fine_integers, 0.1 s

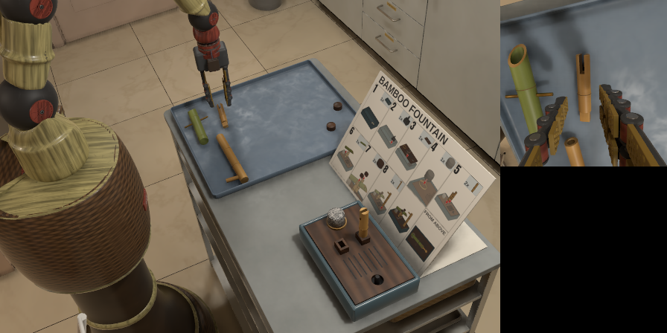R 430 328 83, -1 -5 -100, 99 12 -1, 38. Base. Camera 514 -993 1135, -1 70 -72, 99 -10 -12
42952,32790,8259,20618,23277,-682,3782,0,0,0

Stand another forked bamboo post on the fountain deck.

42943,32875,7592,20580,23230,-606,3782,3,-1,-1
